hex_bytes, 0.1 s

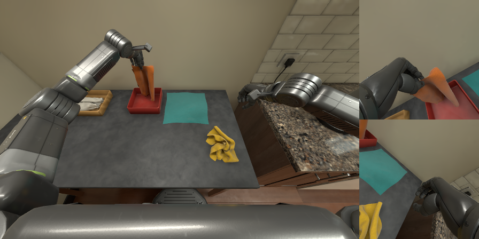R 287 391 387, -2 99 14, -13 -14 98, 22, tips 15 29 124, 21 65 125, 4 65 125, -13 65 122, -28 67 109. L -212 349 639, -1 97 24, 0 24 -97, 0, tips 15 -36 124, 21 -51 126, 2 -50 125, -13 -47 122, -28 -49 110. Base. Head 0 53. Camera 593, 0 80 60, 100 0 0

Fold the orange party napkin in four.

800800800800800800C6380080080080080080080080080080080080080080080080184C84F7DC8187FCFFF800800800800800800800800800800800800800800800800800800800800
